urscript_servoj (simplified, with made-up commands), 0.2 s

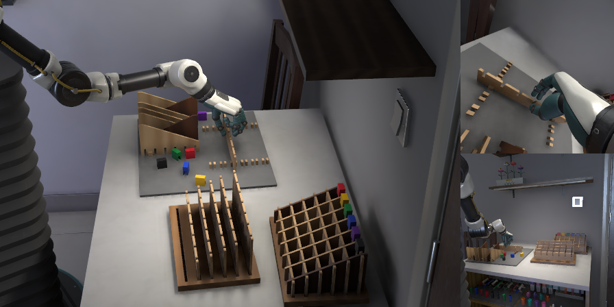R joints 34 3 52 -19 -52 34, 630 -315 61, 4 -3 -100, 88 -47 5, 16, tips 15 32 124, 24 63 126, 7 62 125, -10 41 66, -22 39 60. Torso joints 442. Base. Camera -311 -1777 1067, 46 71 -53, 84 -55 -1
servoj([0.5997, 0.0596, 0.9114, -0.3266, -0.9022, 0.5938])
rq_move(213)
set_thumb([0.015, 0.032, 0.124])
set_index([0.024, 0.063, 0.126])
set_middle([0.007, 0.062, 0.125])
set_ring([-0.010, 0.041, 0.066])
set_little([-0.022, 0.039, 0.060])
set_torso([0.442])
set_base([0.000, 0.000, 0.0000])

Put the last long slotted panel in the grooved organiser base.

servoj([0.6009, 0.0603, 0.9047, -0.3283, -0.8953, 0.5968])
set_index([0.024, 0.062, 0.125])
set_ring([-0.010, 0.040, 0.066])
set_little([-0.021, 0.039, 0.060])
set_base([0.000, 0.000, 0.0006])
